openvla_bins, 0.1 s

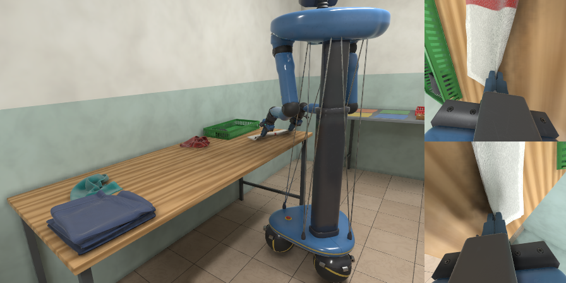R 627 -98 2053, -22 69 69, -42 -70 57, 5. L 383 -52 1928, -22 69 69, 42 70 -57, 4. Base. Camera 505, -5 -97 -26

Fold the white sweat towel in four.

130 132 126 132 127 130 18 129 132 126 131 127 131 1 128 128 128
